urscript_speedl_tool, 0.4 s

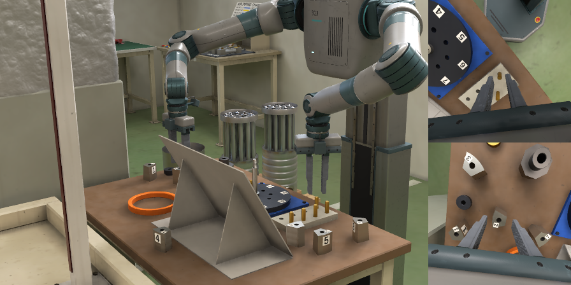R -137 645 2005, 0 100 0, 61 0 -79, 60. L 286 647 1703, 0 100 0, 100 0 2, 29. Base. Camera 725, -1 28 96, 100 3 0

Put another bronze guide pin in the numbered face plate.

speedl(in_tool([0.000, 0.000, 0.000, 0.00, 0.00, 0.00]), a=5) # right
rq_move(135) # right
speedl(in_tool([-0.001, 0.000, 0.078, 0.00, 0.00, 0.00]), a=5) # left
rq_move(197) # left
set_base([0.000, 0.000, 0.000])
